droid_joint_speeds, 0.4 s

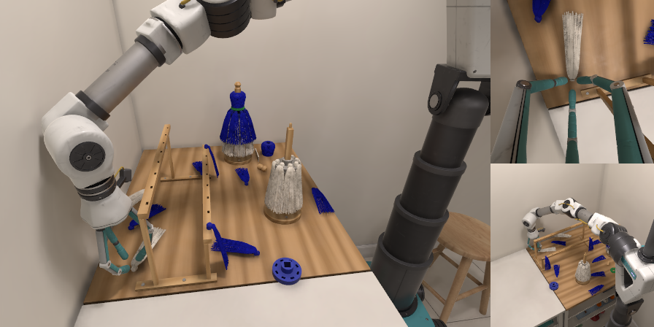R joints 33 77 -76 39 -68 61 79, 276 -774 44, -13 1 -99, 56 83 -7, 22, tips 0 -17 200, 15 8 200, -15 9 200. Torso joints 534. Base. Camera 683 -514 518, -87 -3 -49, -4 100 1

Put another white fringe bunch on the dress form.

[-0.06, -0.12, 0.01, -0.17, 0.06, -0.04, -0.09, 0.88, 0.000, 0.005, 0.000, -0.002, -0.001, 0.000, 0.002, -0.001, 0.000, 0.000, 0.000, 0.000, 0.000]
